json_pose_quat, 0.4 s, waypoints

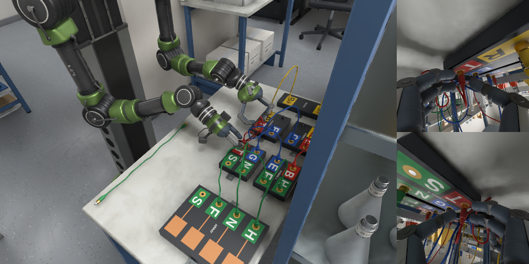R 578 -13 40, 53 38 -76, -76 60 -23, 23, tips 0 -19 129, 12 23 132, -12 18 130. L 580 107 41, 61 -44 -66, 72 65 23, 21, tips 0 18 129, 12 -21 131, -12 -18 131. Base. Camera 877 -567 689, -48 55 -69, 79 61 -7
{"right": {"position": [0.578, -0.013, 0.040], "rotation": [0.346, -0.442, 0.826, 0.047], "gripper": 0.023, "thumb": [0.000, -0.019, 0.129], "index": [0.012, 0.023, 0.132], "middle": [-0.012, 0.018, 0.130]}, "left": {"position": [0.580, 0.107, 0.041], "rotation": [0.409, 0.413, 0.811, -0.063], "gripper": 0.021, "thumb": [0.000, 0.018, 0.129], "index": [0.012, -0.021, 0.131], "middle": [-0.012, -0.018, 0.131]}, "base": [0.000, 0.000, 0.000]}

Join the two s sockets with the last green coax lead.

{"right": {"position": [0.465, -0.087, 0.087], "rotation": [0.154, -0.440, 0.884, -0.039], "gripper": 0.021, "index": [0.012, 0.018, 0.131], "middle": [-0.012, 0.018, 0.131]}, "left": {"position": [0.492, 0.117, 0.073], "rotation": [0.235, 0.533, 0.812, 0.035], "gripper": 0.020, "thumb": [0.000, 0.019, 0.130], "index": [0.012, -0.019, 0.131], "middle": [-0.012, -0.018, 0.130]}}
